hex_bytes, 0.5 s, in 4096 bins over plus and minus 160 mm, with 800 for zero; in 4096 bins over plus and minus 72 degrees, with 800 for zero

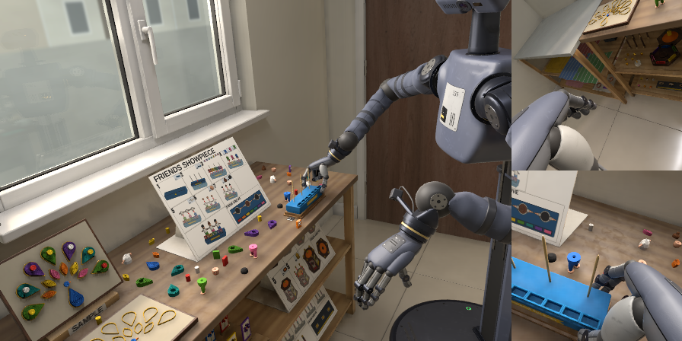R 160 664 1449, -23 90 -36, -84 1 55, 53, tips 15 14 124, 24 81 125, 6 81 125, -11 43 56, -22 41 51. L 214 579 716, 0 100 0, 96 0 30, 96, tips 15 12 123, 21 -106 124, 4 -106 125, -13 -107 122, -28 -104 102. Base. Camera 1443, -4 36 93, 99 10 0

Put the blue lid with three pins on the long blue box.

8007FF80980080080065F7E666285080E8E681B8048E8828800800800800800800800800800800800800000800800800800800800800800800800800800800800800800800800
